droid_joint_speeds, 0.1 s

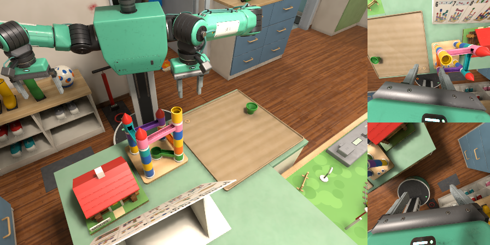R joints 142 66 -120 117 -64 98 -132, 451 -353 1071, 0 0 -100, 0 -100 0, 110. L joints 113 31 -90 85 108 -103 59, 619 151 1105, 0 0 -100, 5 -100 0, 54. Torso joints 529. Base. Camera 1192 1 1561, -68 15 -71, 23 97 -1

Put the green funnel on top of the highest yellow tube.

[-0.01, 0.02, -0.01, 0.01, -0.01, -0.01, -0.01, 0.00, -0.13, 0.68, -0.06, 0.71, -0.16, 0.17, 0.17, 0.51, 0.006, 0.000, 0.000, 0.00]
